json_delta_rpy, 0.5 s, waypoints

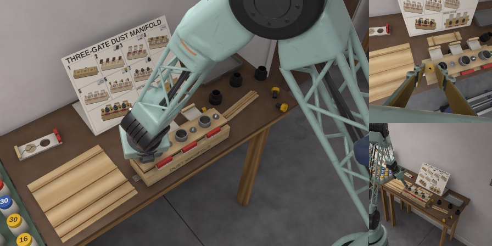R 695 237 137, 41 -18 -90, -40 -92 0, 41. Camera 69 573 1117, 50 -40 -77, -61 -79 1

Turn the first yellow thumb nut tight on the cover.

{"arm": {"position": {"x": 4.3, "y": -0.7, "z": 0.7}, "rotation": {"roll": 4.8, "pitch": 10.3, "yaw": 0.3}}}
